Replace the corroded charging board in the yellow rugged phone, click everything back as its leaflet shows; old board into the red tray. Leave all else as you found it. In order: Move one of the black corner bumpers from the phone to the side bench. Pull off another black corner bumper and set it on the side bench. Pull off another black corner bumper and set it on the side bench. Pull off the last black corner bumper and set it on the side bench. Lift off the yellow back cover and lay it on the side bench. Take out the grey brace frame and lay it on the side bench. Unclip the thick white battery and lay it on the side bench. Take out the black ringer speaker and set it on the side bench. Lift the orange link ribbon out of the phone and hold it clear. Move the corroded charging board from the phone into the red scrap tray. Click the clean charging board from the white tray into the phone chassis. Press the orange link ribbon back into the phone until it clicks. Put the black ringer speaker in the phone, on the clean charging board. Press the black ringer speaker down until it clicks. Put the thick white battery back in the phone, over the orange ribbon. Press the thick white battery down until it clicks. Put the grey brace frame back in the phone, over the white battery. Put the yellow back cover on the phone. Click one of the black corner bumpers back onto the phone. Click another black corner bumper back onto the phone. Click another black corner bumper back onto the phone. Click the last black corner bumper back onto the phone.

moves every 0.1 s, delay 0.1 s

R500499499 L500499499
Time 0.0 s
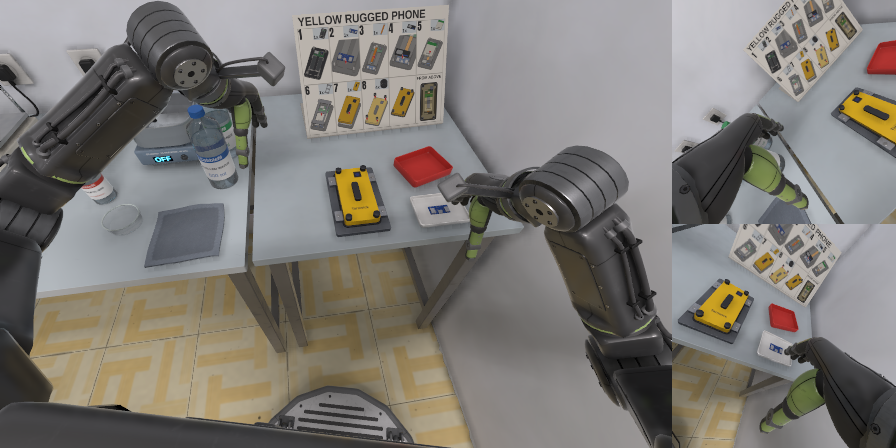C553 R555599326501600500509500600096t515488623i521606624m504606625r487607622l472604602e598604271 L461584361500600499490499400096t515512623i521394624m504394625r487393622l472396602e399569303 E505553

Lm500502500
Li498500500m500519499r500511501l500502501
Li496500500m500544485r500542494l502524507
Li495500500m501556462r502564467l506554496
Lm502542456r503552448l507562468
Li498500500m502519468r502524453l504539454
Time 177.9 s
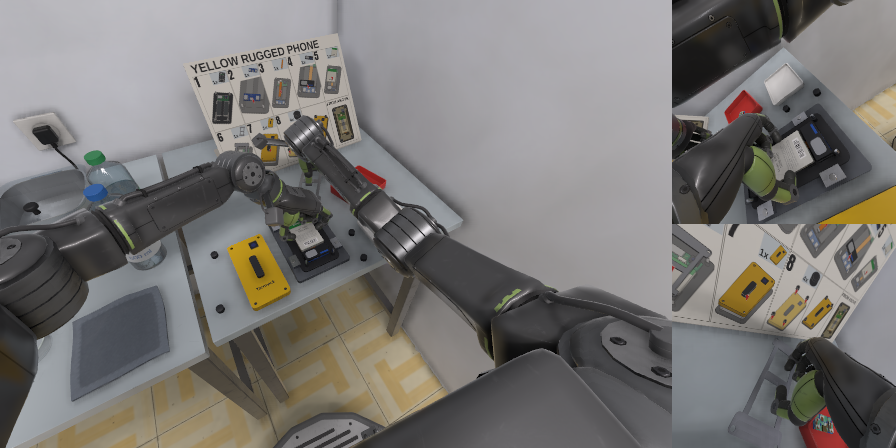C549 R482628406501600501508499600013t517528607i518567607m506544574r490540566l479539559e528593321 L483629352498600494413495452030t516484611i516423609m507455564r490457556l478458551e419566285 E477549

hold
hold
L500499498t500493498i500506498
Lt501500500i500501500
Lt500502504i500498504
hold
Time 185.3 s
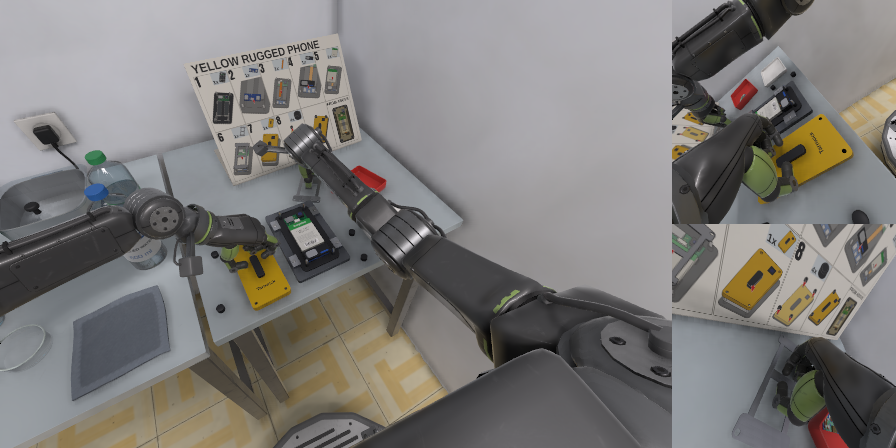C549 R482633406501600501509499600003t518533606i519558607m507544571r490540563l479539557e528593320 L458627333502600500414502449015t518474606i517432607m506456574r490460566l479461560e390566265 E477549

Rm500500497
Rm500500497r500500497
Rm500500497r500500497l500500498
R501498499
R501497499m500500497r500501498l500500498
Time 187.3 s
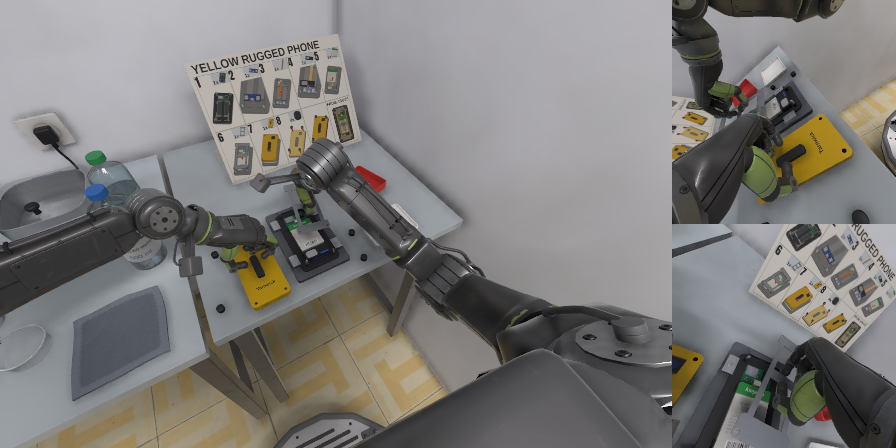C549 R482620367501600502464498593003t518533607i519558608m507545563r490542556l478542551e547610310 L458628333502600500414502449015t518474606i517432607m506456574r490460566l479461560e389566265 E477549

R500504469499490500500
R500506478499493500500
R500507487
R500505494
hold
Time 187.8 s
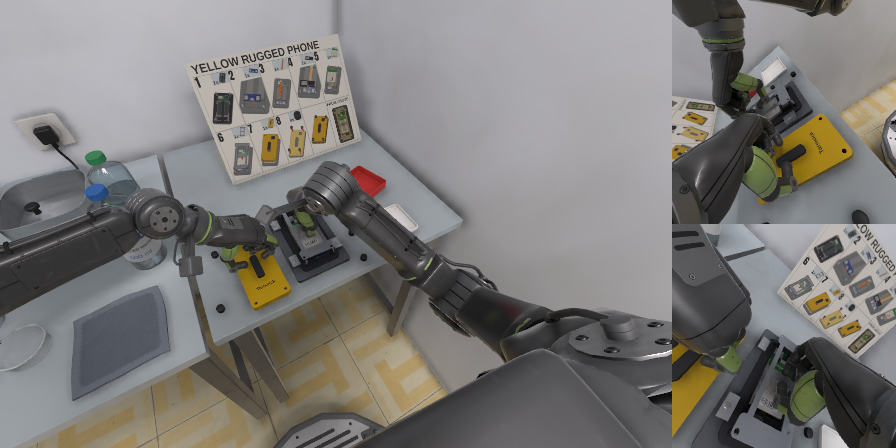C549 R482623355501600501452499588003t518533607i519558608m507545563r490542556l478542551e553614306 L458628333502600500414501449015t518474606i517432607m506456574r490460566l479461560e389566265 E477549

R500499499
hold
R500499499500499500500
R501501500500498500500
R501502500500497499500
R501503500
R501502499
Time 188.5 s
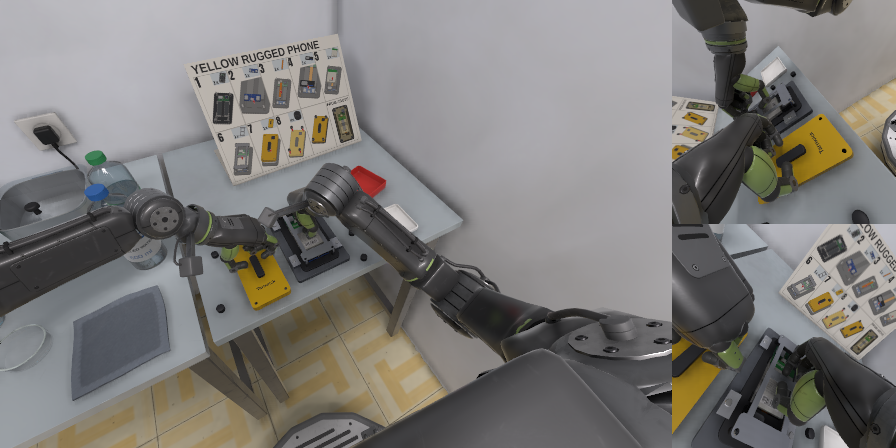C549 R482624355501600501450500587003t518533607i519558608m507545563r490542556l478542551e554614305 L458628333502600500414501449015t518474606i517432607m506456574r490460566l479461560e389566265 E477549

R501503499
R500503499
R500503499
R500502499
hold
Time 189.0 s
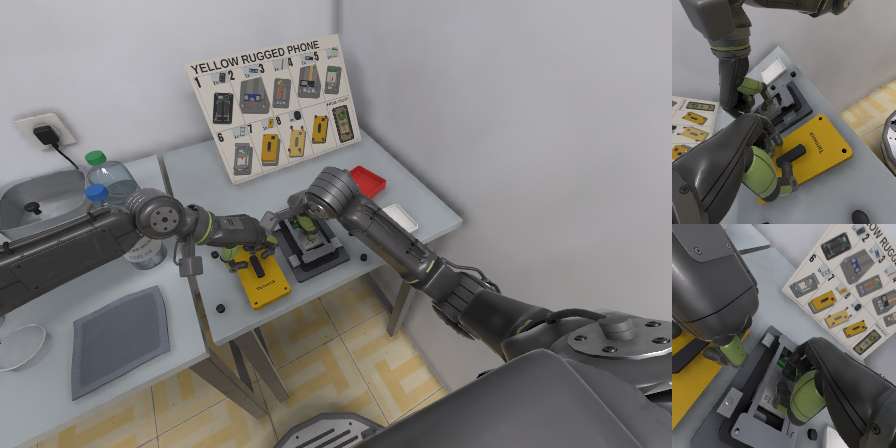C549 R482626355502600501450500586003t518533607i519558608m507545563r490542556l478542551e554615304 L458628333502600500414501449015t518474606i517432607m506456574r490460566l479461560e389566265 E477549

hold
hold
R500501499
R500502499
R500503499
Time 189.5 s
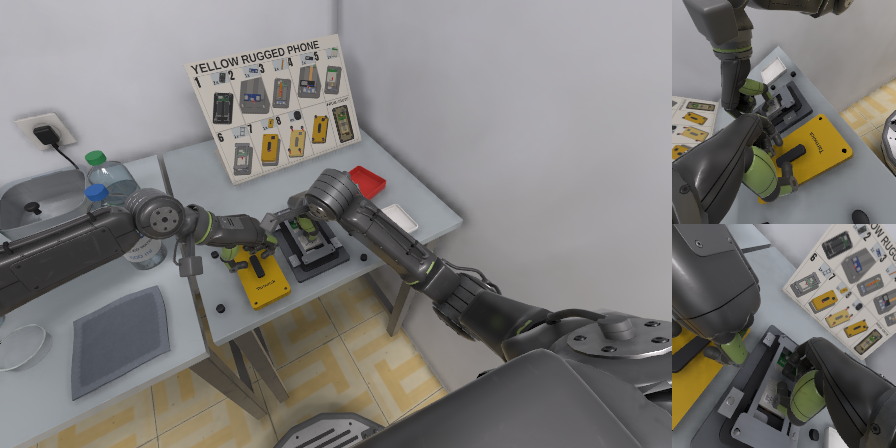C549 R482627355502600501450500586003t518533607i519558608m507545563r490542556l478542551e554615304 L458628333502600500414501449015t518474606i517432607m506456574r490460566l479461560e389566265 E477549

R500502499
hold
hold
Rt499502499i500497499 L501505499499500500500
Rt500500501i500499500 L502510498499500501500e503502503
Rt500498500i500502500 L501511498e503502503
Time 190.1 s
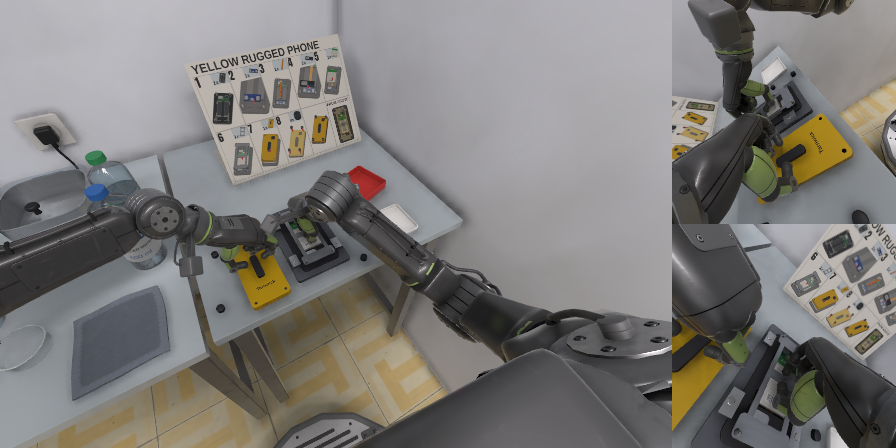C549 R482628355501600501450500586003t518533607i519558608m507545563r490542556l478542551e555615304 L458628333502600499414501449015t518474606i517432607m506456574r490460566l479461560e390567266 E477549

Rt501495501i500505500 L501508500
Rt500493501i499509500m500499503r500499502l500499501 L500505500
Rt500493501i499509500m500499506r500497503l500498505
Rt499494500i499507500m500500507r500499506l500499504 Lt499500500
R500499499m500500506r500499504l501498504 Li499500501
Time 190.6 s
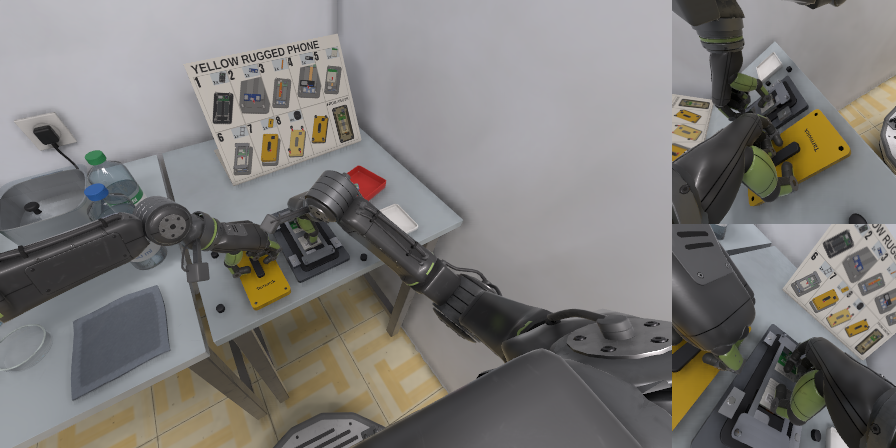C549 R482628355502600501450500586011t518528607i518565607m507544565r490541558l478540552e555615304 L458632333501600499414500449015t518474606i517432607m506456574r490460566l479461560e391568266 E477549

R500497499t499499500m499500506r500500507l501499505 Lt499501500
R500494499t500503499i500498500r500500504
R500491500t500507498i500495499m500500499r500501500l500501500
R500490500r500500497l501500497
R500490499t500499500i500500501m500500501r500500501l500500501
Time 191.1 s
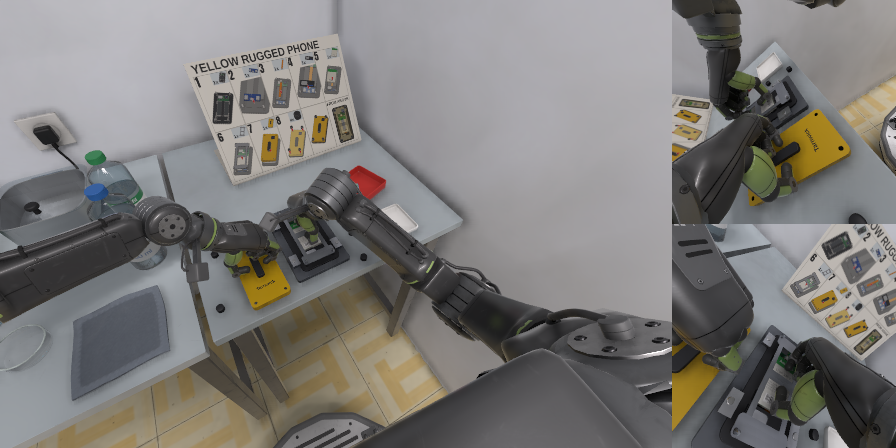C549 R482626355502600501450500586012t517528606i518566607m506544573r490540565l479539558e554615305 L458632333501600499414500449016t517475606i517432607m506456574r490460566l479461560e390568266 E477549

R500492499t500500501i500499500m500500501r500500501l500500501 Li500500501
R500495499t500497501m500500503r500500503l500500503
Rt500501500i500497499m500500499r500501500l500501500
Rt500499501i500501501m500500502r500500501l500500501
Rm500500501
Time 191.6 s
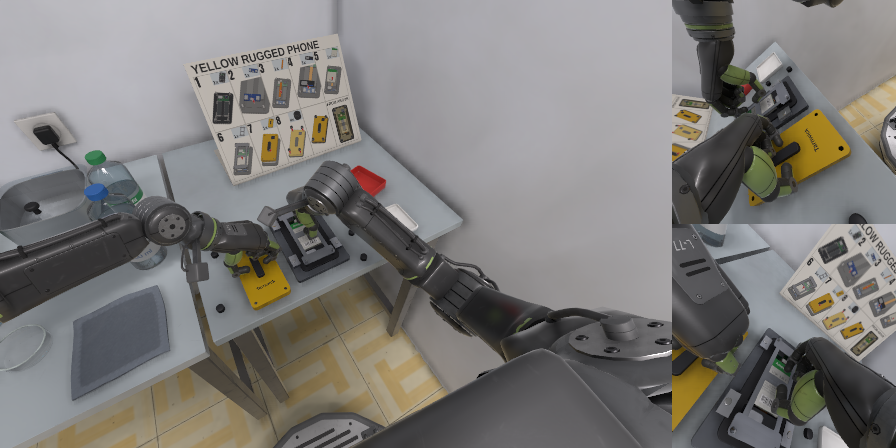C549 R482623355502600501450500586009t517529606i518563607m506543573r490541565l479539559e553614306 L458632333501600499414501449016t517475606i517432608m506456574r490460566l479461560e390568266 E477549

R501498499t500498501i499504501 Lt501495500i500505501
R506495497t500498500
R513493495 Li501505500
R521495491 Lt500498500i500505500
R528497488500500501500 Lt500503500i501505500
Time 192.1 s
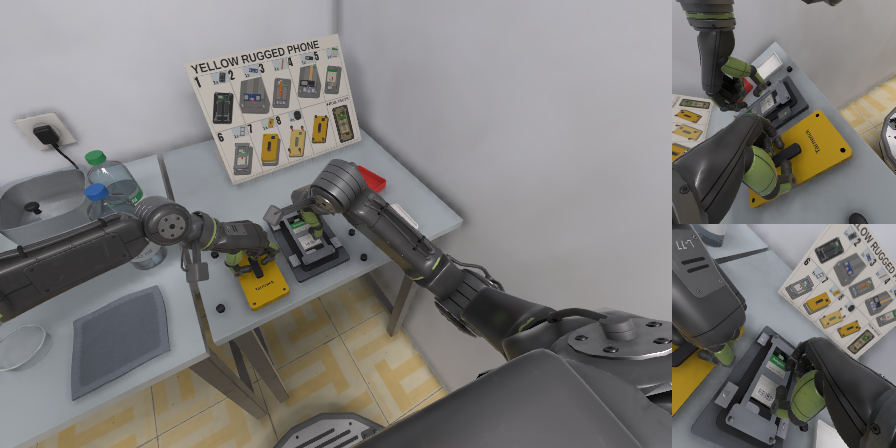C549 R486621354501600501450500586013t517527607i517567608m506543574r490540566l478539559e555614305 L458632333501600499414501449009t518471606i518437608m506456574r490460566l479461560e391568266 E477549

R534498485500501501500 Li501505500
R539499483 Li501505500
R541500482499501500500 Li500504500
R540501483 Li500504501
R534505486 Lt500498499i500501499
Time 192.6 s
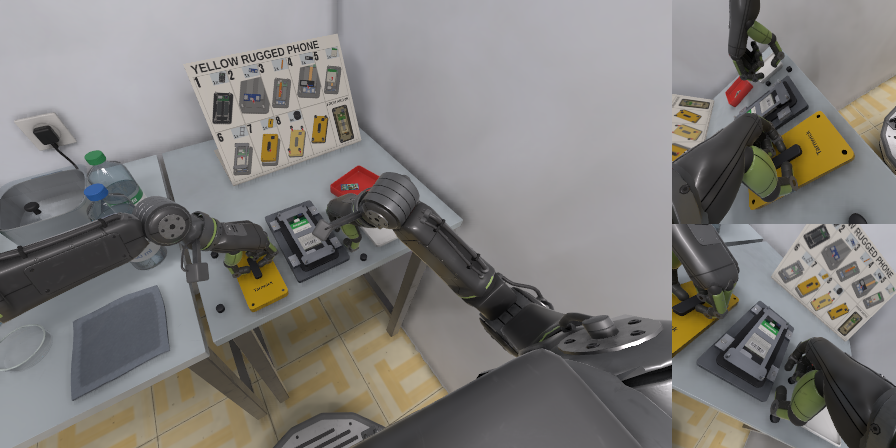C549 R505621346500600501451499587014t517527607i517567608m506543574r490540566l478539559e573615297 L458632333501600499414500449009t517474606i519444607m507456574r490460566l479461560e390568266 E477549

R526511488500501500500 Lt501493498i501504498m500500497r500500497l500500498
R515514492 Lt501489496i502507495l501500497
R507514496 Lt501490496i502508495m500500497r500500497
R503509499 Lt500490496i502512494m500500497r500500497l501499497
Lm500500497r500500497
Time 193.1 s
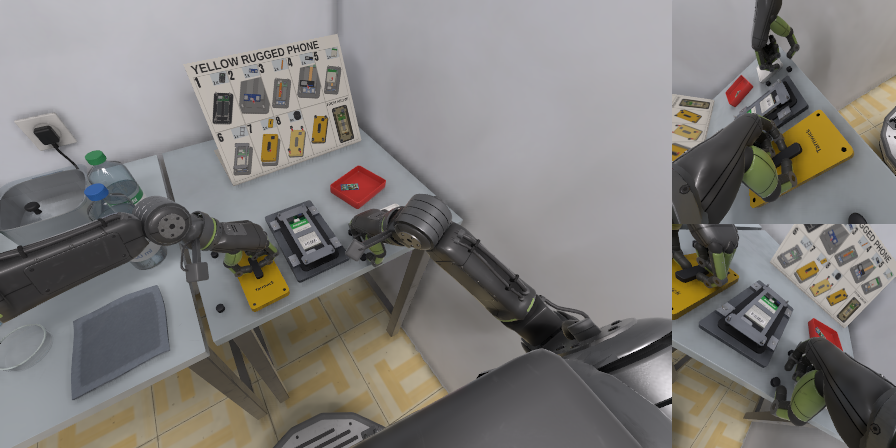C549 R515628342500600501452499587014t517527607i517567608m506543574r490540566l478539559e586615287 L458632333501600499414500449005t519469607i520443608m507456571r490460563l479461557e390568266 E477549

Lm500500497r500500497l500500498
Lm500500497r500500497l500500498
hold
Lm500500497r500499497l500499498
hold
L500500499m500500497l500499498
L500498499
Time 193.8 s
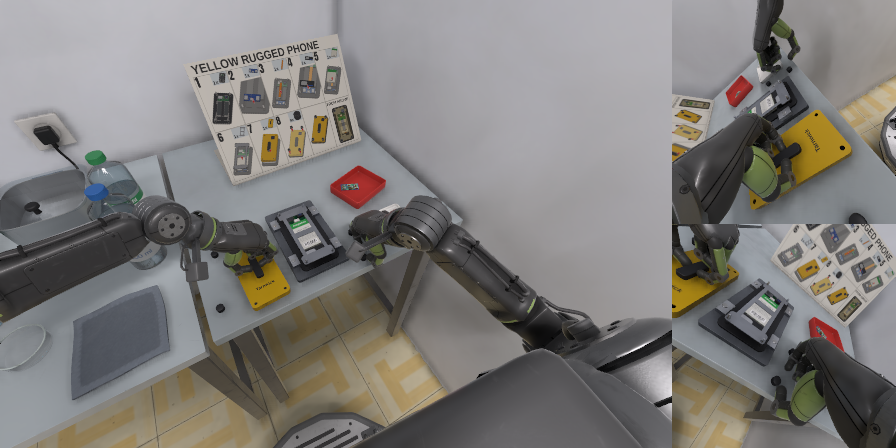C549 R515628342500600501452499587014t517527607i517567608m506543574r490540566l478539559e586615287 L458632333501600499414500449005t518469607i518442609m507456565r490459558l479459553e390568266 E477549

L500496499m500499498r499499499
L500494499
L501488499
L502483500i503513492r500499499l500499499
L507477505
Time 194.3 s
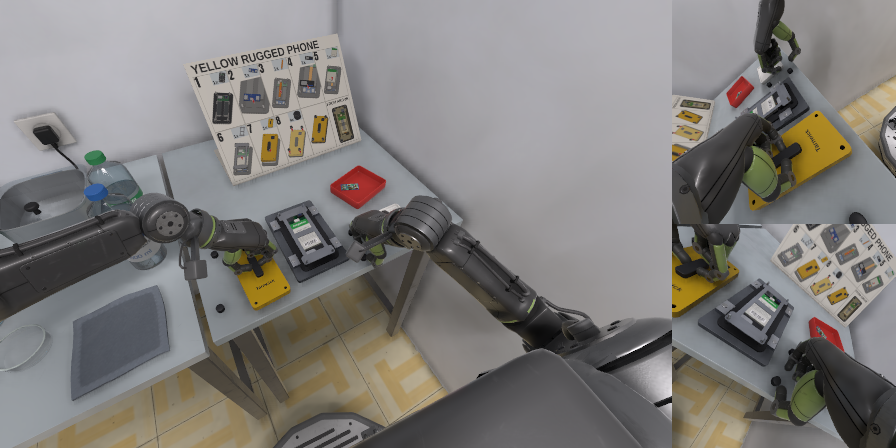C549 R515628342500600501452499587014t517527607i517567608m506543574r490540566l478539559e586615286 L458630333501600498414500449005t518469608i518442609m507455563r490459557l478459551e390566266 E477549

L513476510500501500500
L523481519
L530490526500501500500e530495527
L534495528500501500500e536497529
L533498528
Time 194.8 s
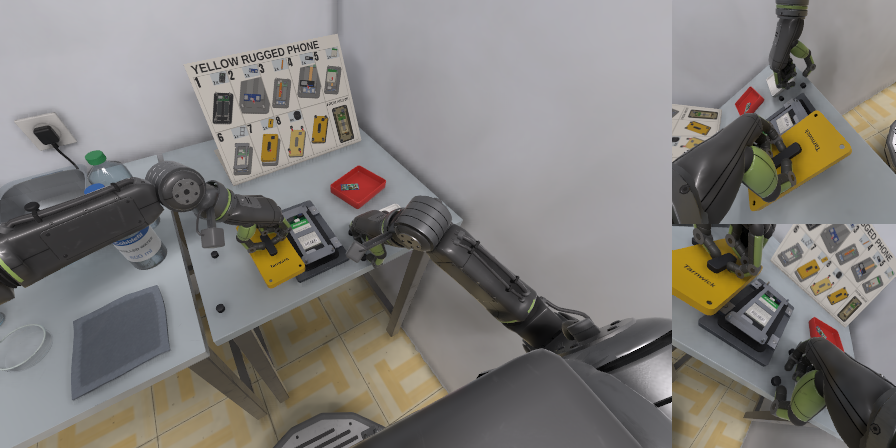C549 R515628342500600501452499587014t517527607i517567608m506543574r490540566l478539559e586615286 L467621341501600498414500450005t518469608i518443609m507455563r490458556l478458551e398563274 E477549

L528500523501501500500
L523501518501501500500
L515503513
L510505508
L504504503
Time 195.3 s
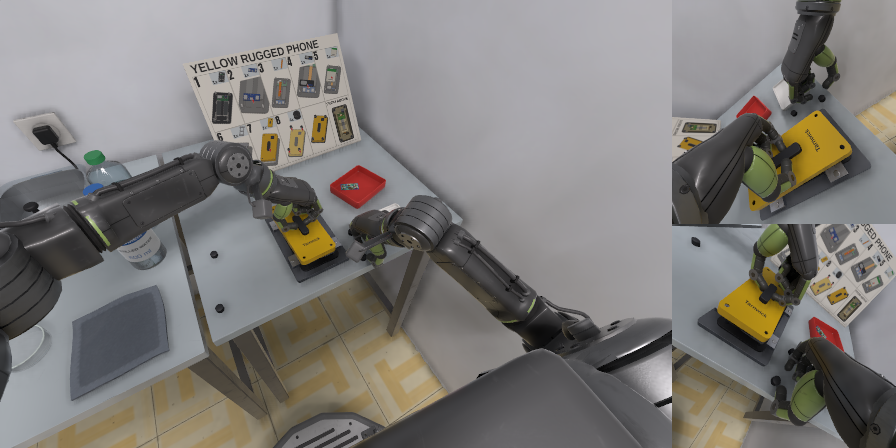C549 R515628342500600501452499587014t517527607i517567608m506543574r490540566l478539559e586615286 L481621353501600498413500451005t518469608i518442609m507455563r490458556l478458551e414564284 E477549

hold
hold
hold
L499498500500503498500
L498498501500505496500
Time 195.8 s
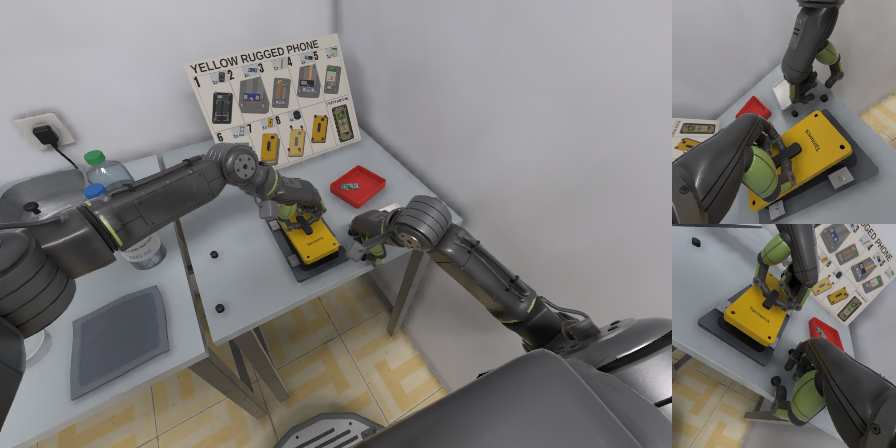C549 R515628342500600501452499587014t517527607i517567608m506543574r490540566l478539559e586615286 L482623354501600498413500451005t518469608i518442609m507455563r490458556l478458551e416565285 E477549

L498499500499504497500t499492495i503513491r500499500
hold
hold
hold
L499502498501501499500
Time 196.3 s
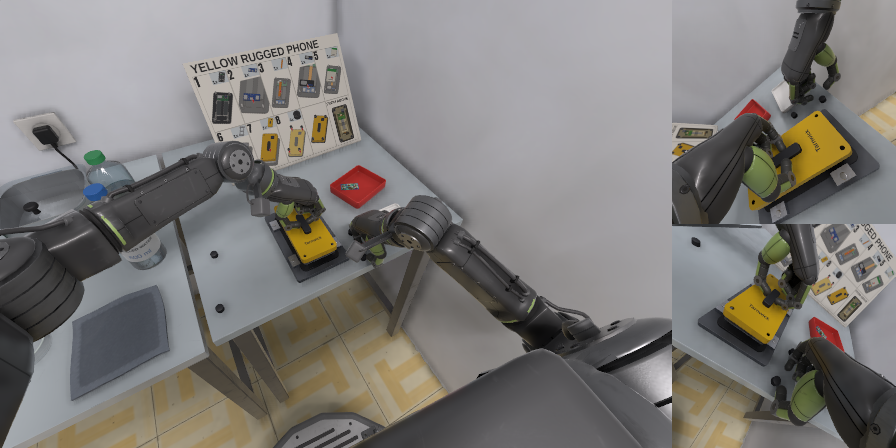C549 R515628342500600501452499587014t517527607i517567608m506543574r490540566l478539559e586615286 L482623355505600497410503456005t518469608i518442609m507455563r490457556l478458551e417567285 E477549

L499506498
L499506498
L500503499
L500502499
L500503499
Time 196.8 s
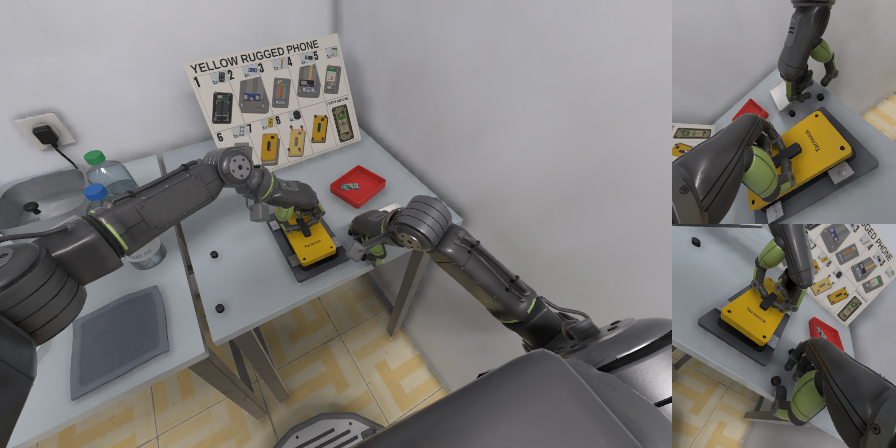C549 R515628342500600501452499587014t517527607i517567608m506543574r490540566l478539559e586615286 L482625354505600498410504456005t518469608i518442609m507455563r490457556l478458551e417569284 E477549

L500503499
L500502499
hold
hold
hold
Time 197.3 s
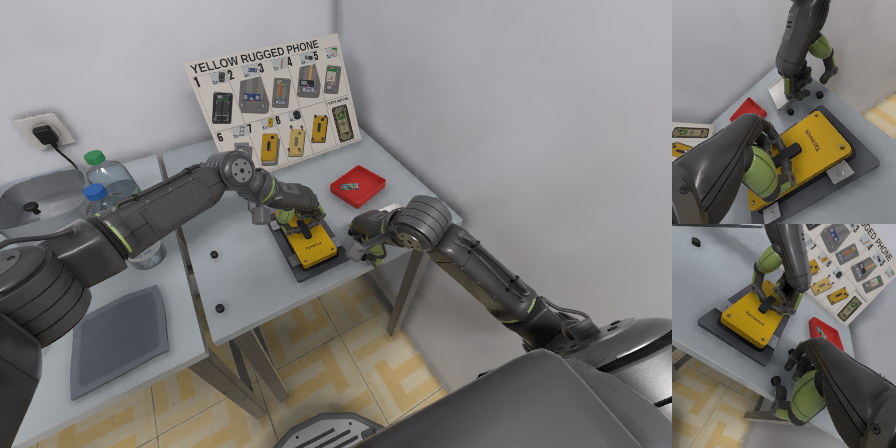C549 R515628342500600501452499587014t517527607i517567608m506543574r490540566l478539559e586615286 L482627355505600498410504456005t518469608i518442609m507455563r490457556l478458551e418570284 E477549

L499500498
L499501498
L499502499
L500502499
hold
hold
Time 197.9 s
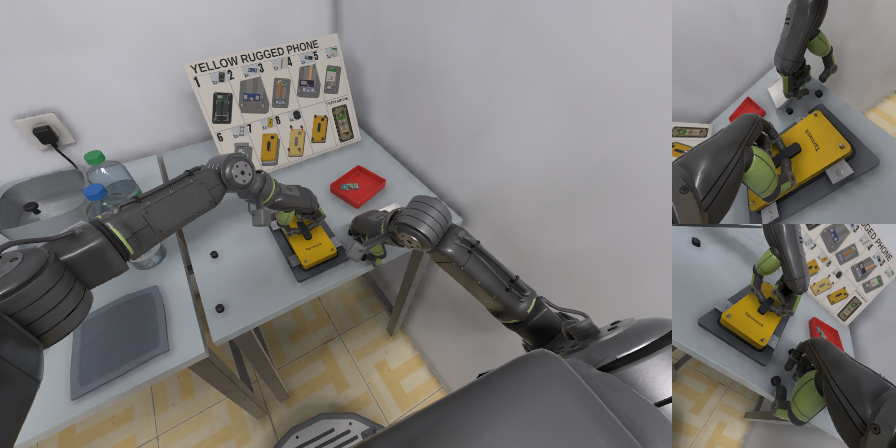C549 R515628342500600501452499587014t517527607i517567608m506543574r490540566l478539559e586615286 L482628355505600498410504456005t518469607i518442609m507455563r490457556l478458551e418571284 E477549

R498506499 Lt498494496i502511493
R498513498500500499500 Lt500498499i501504498
R498515498 Lt500501500i500499500
R499512499 Lt500504500i500497500
R500507498 Lt500506500i500495500
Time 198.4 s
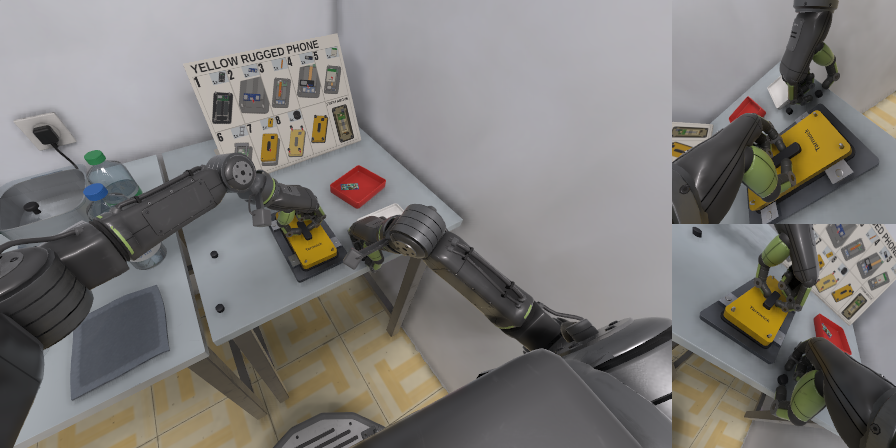C549 R514633342501600501452500588014t517527607i517567608m506543574r490540566l478539559e586615284 L482628355505600498410504456006t518469607i518441609m507455563r490457556l478458551e418571284 E477549

Lt499508500i499490499m500501505r500502503l500502503
R500502498 L499499499t499507500i499490499m500501506r500502507
L499498499t499506500i499495499m500500506r500501505l501502506
L499496499t499503499i499500499m500500506r500500503l501500504
Ri500499501 L500494499t500500499i500502500m500501505r500500502l501500502
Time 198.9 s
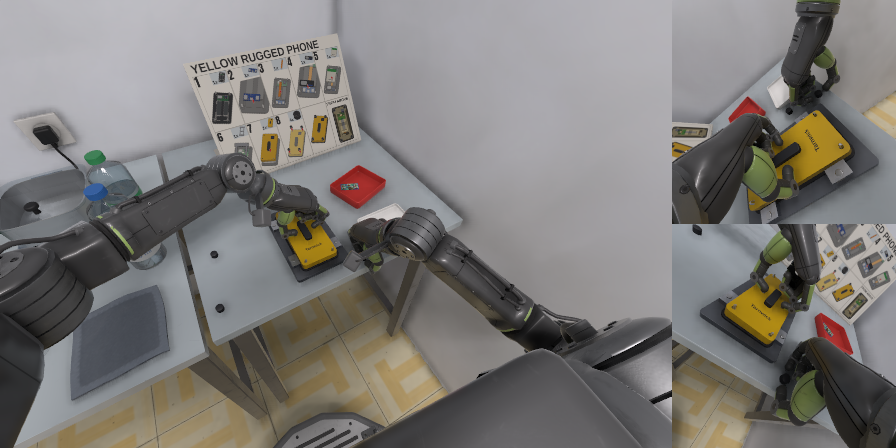C549 R514634342500600501452499588013t517527606i517567607m506543574r490540566l478539559e586616284 L482628355505600498410504456020t517479607i517431608m507456569r490459562l478460555e418571284 E477549

L500491499t500495500m500501504r500500502l500500502e499492501
L499490499t501494500r500500502
L499490499r500500502
L500492499r500500502l500500501
Ri500500502 Ll500500501
